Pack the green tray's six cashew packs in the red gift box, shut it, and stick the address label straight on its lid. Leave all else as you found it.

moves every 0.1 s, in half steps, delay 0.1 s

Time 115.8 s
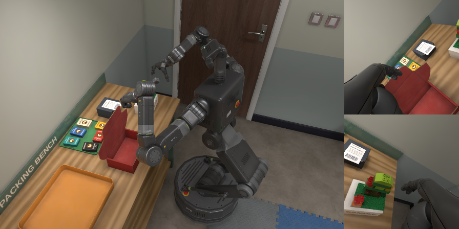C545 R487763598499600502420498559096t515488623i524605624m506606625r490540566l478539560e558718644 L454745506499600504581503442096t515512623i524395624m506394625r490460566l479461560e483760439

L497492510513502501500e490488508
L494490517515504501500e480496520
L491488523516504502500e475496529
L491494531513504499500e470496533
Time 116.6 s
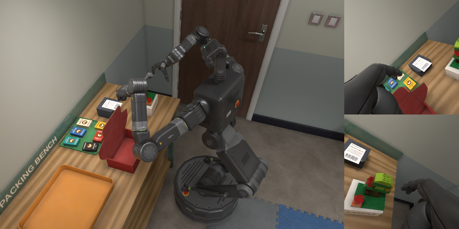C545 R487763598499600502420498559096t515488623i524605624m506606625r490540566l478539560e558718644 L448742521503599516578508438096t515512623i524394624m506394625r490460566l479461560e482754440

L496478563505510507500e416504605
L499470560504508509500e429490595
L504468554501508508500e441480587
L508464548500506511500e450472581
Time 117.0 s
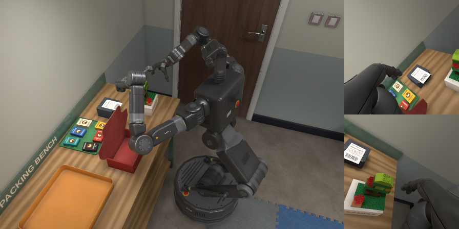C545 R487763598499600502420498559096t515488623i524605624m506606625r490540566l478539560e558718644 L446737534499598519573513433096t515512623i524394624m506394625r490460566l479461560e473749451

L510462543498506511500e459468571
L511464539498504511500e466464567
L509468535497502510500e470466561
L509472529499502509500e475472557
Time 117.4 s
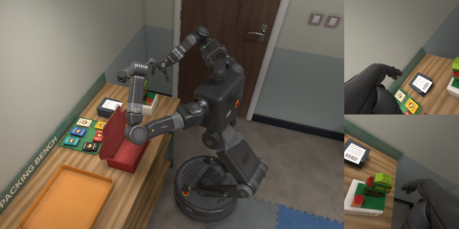C545 R487762598499600502420498559096t515488623i524605624m506606625r490540566l478539560e558718644 L447731542493598517570517431096t515512623i524394624m506394625r490460566l479461560e470742457

L509474522499502509500e479478553
L508480516498502507500e481484546
L509486512e481488546
L507488506501500502500e485490538
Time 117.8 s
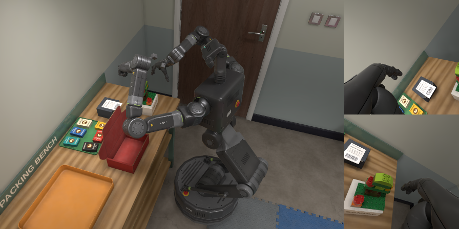C545 R487763598499600502420498559096t515488623i524605624m506606625r490540566l478539560e558718644 L447727547487598514568519430096t515512623i524394624m506394625r490460566l479461560e469737461

Le485498534
hold
hold
hold
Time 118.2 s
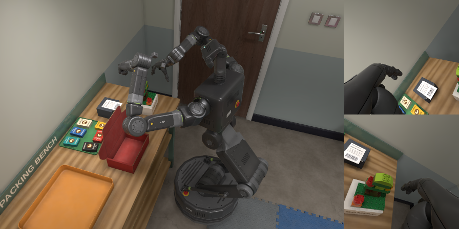C545 R487763598499600502420498559096t515488623i524605624m506606625r490540566l478539560e558718644 L447726548486598514568520430096t515512623i524394624m506394625r490460566l479461560e469735461

hold
hold
L511496500
L513496501
hold
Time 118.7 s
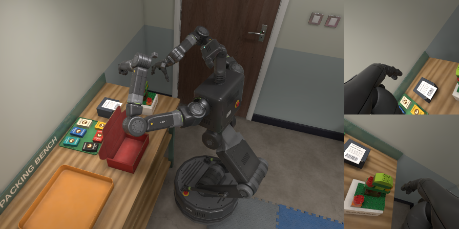C545 R487763598499600502420498559096t515488623i524605624m506606625r490540566l478539560e558718644 L447725548486598514568520430096t515512623i524394624m506394625r490460566l479461560e469735461

L509496501
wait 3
R504500494
R505504490494502500500
R504510483487502499500e492526507
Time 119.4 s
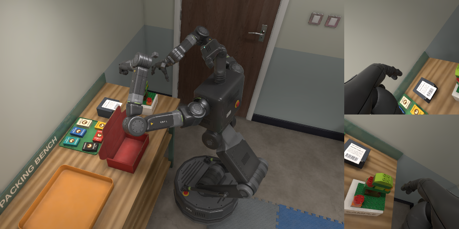C545 R487763598499600502420498559096t515488623i524605624m506606625r490540566l478539560e558718644 L448725548486598514568520430096t515512623i524394624m506394625r490460566l479461560e469735462

R506518476478504498500e496528512
R508520469470508499500e496530512
R508524460461510498500e497534514
R509526451454514496500e498538518
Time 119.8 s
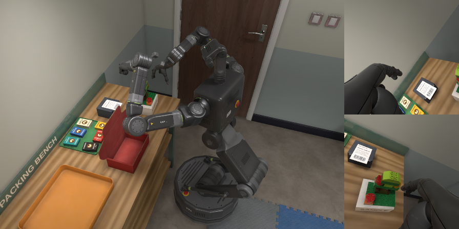C545 R488766592499599485422509562096t515488623i524605624m506606625r490540566l478539560e559719645 L448725548486598514568520430096t515512623i524394624m506394625r490460566l479461560e469735461

R509524445445518495500e498540518
R511520440437524492500e499546520
R512514436429530488500e502546521
R511504434423536482500e501546519
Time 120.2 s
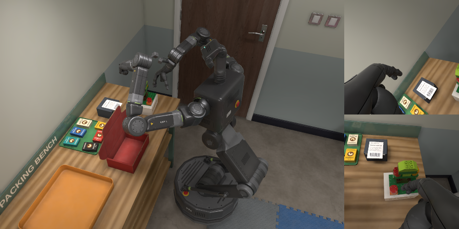C545 R489771580498585447433539563096t515488623i524605624m506606625r490540566l478539560e561722648 L448725548486598514568520430096t515512623i524394624m506394625r490460566l479461560e469735461

R507490433417542478500e503546520
R504480437413548473500e505552524
R496466446406552467500e504556522
R488452457402556462500e507560523
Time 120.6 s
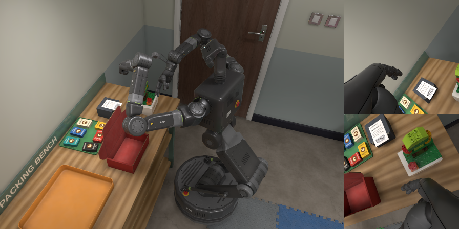C545 R489767565485541410461581543096t515488623i524605624m506606625r490540566l478539560e564727652 L448725548486598514568520430096t515512623i524394624m506394625r490460566l479461560e469735461

R479438474398560458500e509558522
R469424492394562453500e507556519
R462416512391562450500e507558519
R455410532388560448500e505562518
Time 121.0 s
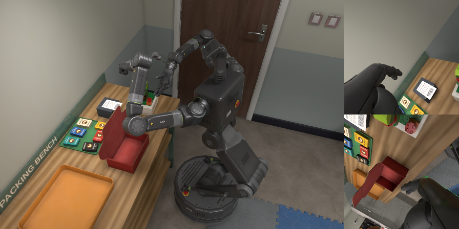C545 R482751562449482416498598480096t515488623i524605624m506606625r490540566l478539560e569730656 L448725548486598514568520430096t515512623i524394624m506394625r490460566l479461560e469735461

R452406555388558448500
R453408578385556452500
R458416597384554454500
R466432612385552456500
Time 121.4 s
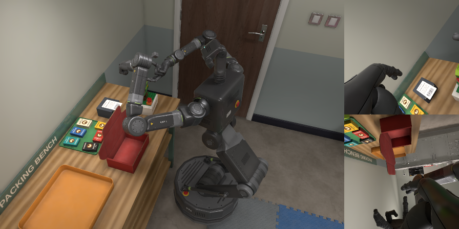C545 R468730581410462481502542409096t515488623i524605624m506606625r490540566l478539560e575735661 L448725548486598514568520430096t515512623i524394624m506394625r490460566l479461560e469735461

R473446620386550458500
R484468620389548461500e499560509
R494490620393548462500e495552504
R506512616398548462500
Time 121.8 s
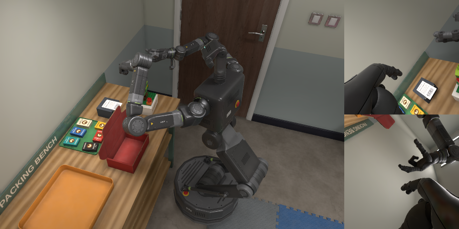C545 R464725606405492529474477406096t515488623i524605624m506606625r490540566l478539560e579739663 L448725548486598514568520430096t515512623i524394624m506394625r490460566l479461560e469735461

R517530607402548462500
R529544592409546464500
R539554579416546464500
R548560563423542465500
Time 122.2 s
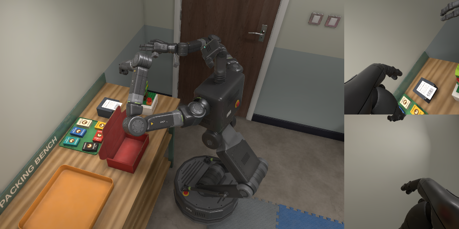C545 R468735628423544546437439453096t515488623i524605624m506606625r490540566l478539560e583744665 L448725548486598514568520430096t515512623i524394624m506394625r490460566l479461560e469735461

R553562550429542465500
R559560535438538466500
R561558524445536468500
R560552516454532468500
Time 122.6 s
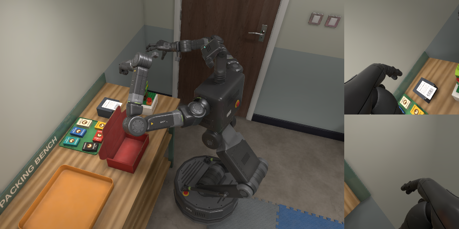C545 R481751638453583532415448509096t515488623i524605624m506606625r490540566l478539560e588745666 L448725548486598514568520430096t515512623i524394624m506394625r490460566l479461560e469735461

R559544509461530470500
R555536505467526474500
R549530500472522478500
R542524497478518481500
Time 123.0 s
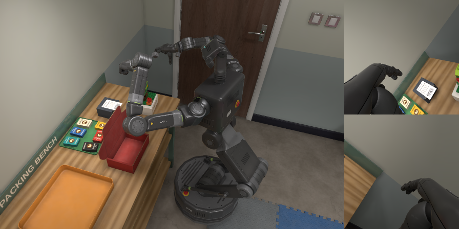C545 R493759640474595516412470537096t515488623i524605624m506606625r490540566l478539560e591746667 L448725548486598514568520430096t515512623i524394624m506394625r490460566l479461560e469735461

R535518497484514485500
R526512496489510489500
R518506495493506494500
R509502495497502497500
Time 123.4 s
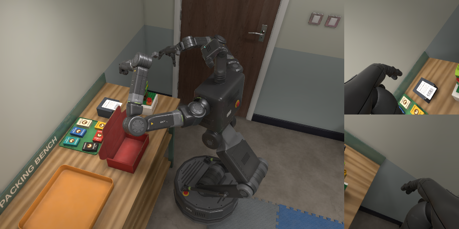C545 R498763639483598509413481545096t515488623i524605624m506606625r490540566l478539560e592746667 L448725548486598514568520430096t515512623i524394624m506394625r490460566l479461560e469735461

hold
R503498497
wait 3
R505498496
R506498493
hold
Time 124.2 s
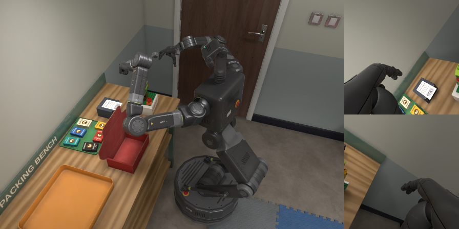C545 R499763639484598509413482546096t515488623i524605624m506606625r490540566l478539560e592745667 L448725548486598514568520430096t515512623i524394624m506394625r490460566l479461560e469735461

hold
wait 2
B500500504
B500500509
B499500516
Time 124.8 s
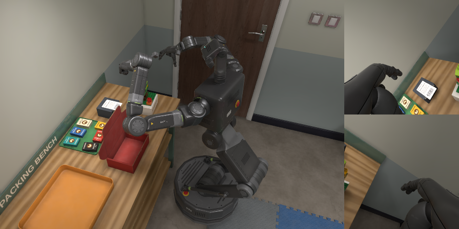C545 R499763639484598509413482546096t515488623i524605624m506606625r490540566l478539560e592745667 L448725548486598514569520430096t515512623i524394624m506394625r490460566l479461560e469735461

B499500522
B499500529
B499499534
B498499539
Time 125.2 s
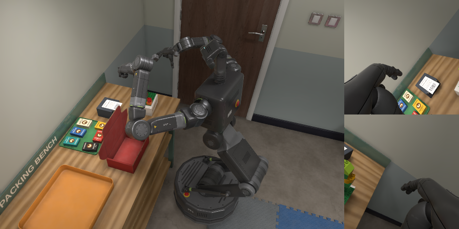C545 R493763634483598508410482540096t515488623i524605624m506606625r490540566l478539560e584745668 L448725540485598513573520434096t515512623i524394624m506394625r490460566l479461560e474735454

B498499545
B498500550
B498500555
B498500561
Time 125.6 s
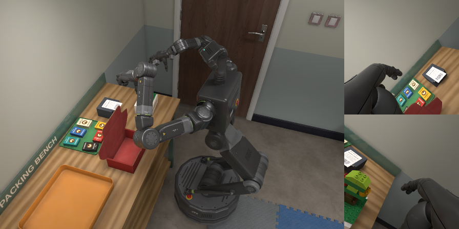C545 R482763622483598506406482529096t515488623i524605624m506606625r490540566l478539560e568745667 L449725523484598511580520444096t515512623i524394624m506394625r490460566l479461560e486735441

B498499565
B498499569
B497499572
B497500576
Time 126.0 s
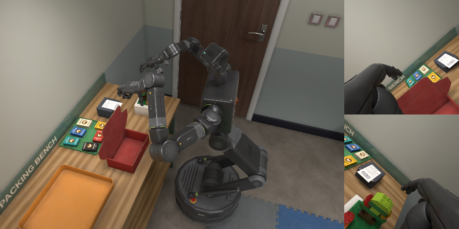C545 R470762603482598502402481511096t515488623i524605624m506606625r490540566l478539560e545745662 L456725499482598508589520460096t515512623i524394624m506394625r490460566l479461560e506735425

B497500580
B497499582
B497499586
L496506491500500500500 B497499587
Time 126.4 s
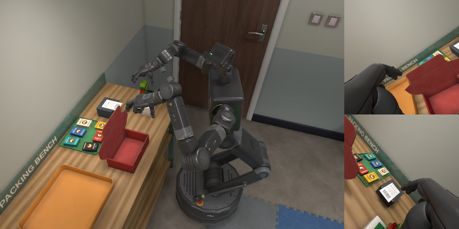C545 R458763571482598497403482485096t515488623i524605624m506606625r490540566l478539560e509745642 L471725468481598503597520484096t515512623i524394624m506394625r490460566l479461560e544737408

B497499587
L512496504 B497498588
R506500500 B496498589
B496499589
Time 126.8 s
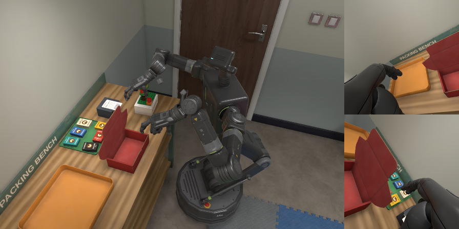C545 R455762543483598493408482464096t515488623i524605624m506606625r490540566l478539560e491745626 L490725445480598498598520506096t515512623i524394624m506394625r490460566l479461560e570737403

B497499590
B497499588
B497499589
B497499586
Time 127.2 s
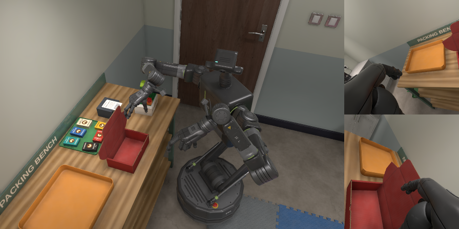C545 R459763510485598489421482442096t515488623i524605624m506606625r490540566l478539560e473745600 L518725425481598493593520531096t515512623i524394624m506394625r490460566l479461560e606737404

B497499584
B496499582
B495501582
B496501578
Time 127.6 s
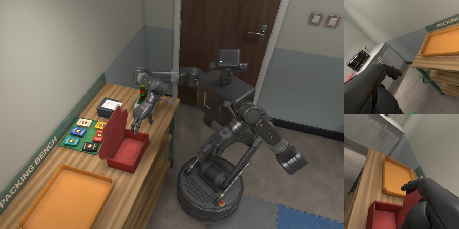C545 R469761486488598485437481425096t515488623i524605624m506606625r490540566l478539560e462745571 L547722418483598488583521551096t515512623i524394624m506394625r490460566l479461560e639737414

B498500573
B499499568
B499498564
B498498559
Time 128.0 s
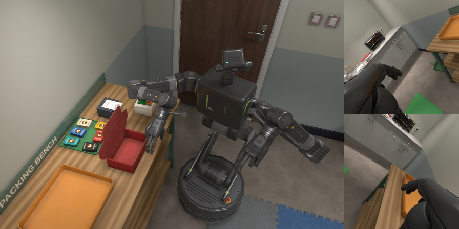C545 R487763457491598484455482413096t515488623i524605624m506606625r490540566l478539560e461745540 L578725407486598486569520569096t515512623i524394624m506394625r490460566l479461560e667739430

B497498554
B498499549
B499499545
B499500539
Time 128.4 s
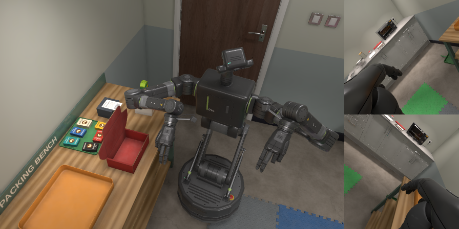C545 R501762445494598482469481407096t515488623i524605624m506606625r490540566l478539560e462745521 L599724411489598483558521579096t515512623i524394624m506394625r490460566l479461560e684739445

B499500532
B500500526
B501500521
B501500515
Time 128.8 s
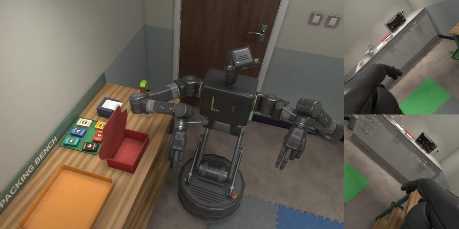C545 R514761439495598482479481404096t515488623i524605624m506606625r490540566l478539560e464746511 L615724414489598482549521585096t515512623i524394624m506394625r490460566l479461560e690738453

B500499510
hold
hold
hold
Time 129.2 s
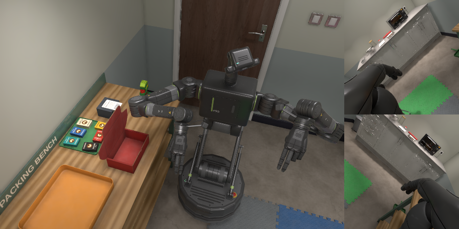C545 R514763434497598482482482403096t515488623i524605624m506606625r490540566l478539560e464747507 L616725413491598482547520586096t515512623i524394624m506394625r490460566l479461560e691737455

hold
hold
hold
hold
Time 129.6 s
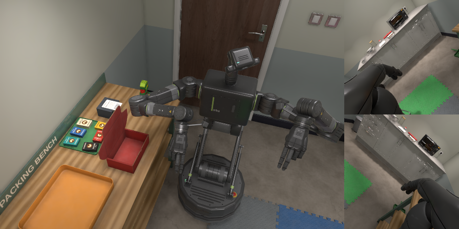C545 R515762435496598482482482403096t515488623i524605624m506606625r490540566l478539560e464747508 L616725414491598482547520586096t515512623i524394624m506394625r490460566l479461560e691737455

hold
R483496506500502500500t500501500i500497501m500499500 L505504496500500500500
R460490518500506500500t500505501i500494501m500495500
R434480529502508499500
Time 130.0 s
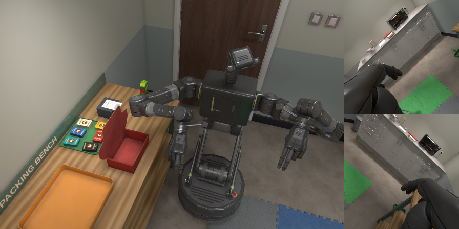C545 R513762436496598482482482403096t515488623i524605624m506606625r490540566l478539560e463747509 L617725413491598482547520586096t515512623i524394624m506394625r490460566l479461560e691737455

R416476538502510499500t500505501m500495500
R407474542502512499500t500505501i500499500m500499500
R405472543502512499500t500501500m500498500
R405472543501512497500
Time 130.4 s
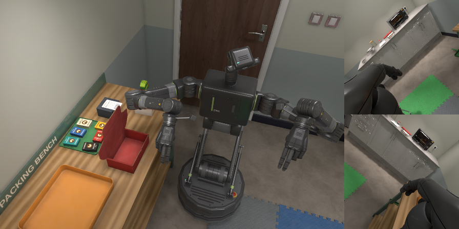C545 R497757444495598483475482405091t515494624i524599625m506601625r490540566l478539560e457746521 L617725413491598482547520586096t515512623i524394624m506394625r490460566l479461560e691737455

R406474540501512497500t500499500e470496618
R404474541502514499500e475498619
R402474542502514499500e481500614
R402478540501514497500e487500612
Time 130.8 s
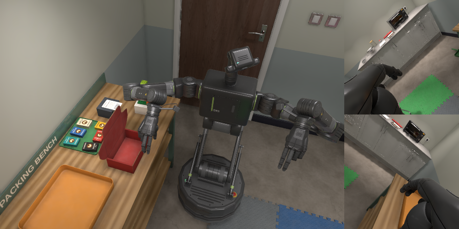C545 R477751454495599484466483408091t515494624i524599625m506600625r490540566l478539560e452746537 L617725413491598482547520586096t515512623i524394624m506394625r490460566l479461560e691738455

R402478540501514497500
R402480540504516499500
R401482538504516499500
R400484534503518497500
